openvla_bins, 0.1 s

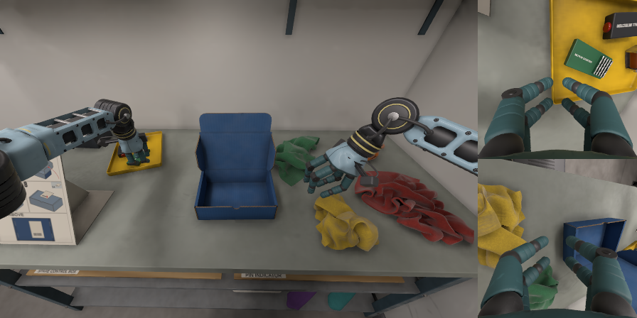R 203 71 472, -43 69 58, -90 -32 -28, 24, tips 18 -20 131, 19 20 131, -19 20 131, -19 -20 131. L -369 -4 686, -8 57 82, -29 -80 53, 13, tips 18 15 130, 19 -14 130, -19 -15 130, -19 15 130. Base. Camera 1327, 0 -76 -65

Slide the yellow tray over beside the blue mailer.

128 128 128 128 128 128 56 128 128 128 128 128 128 128 128 128 128 128 128 128 134 133 128 128 128 30 128 132 129 128 123 130 128 123 130 128 132 130 128 128 128
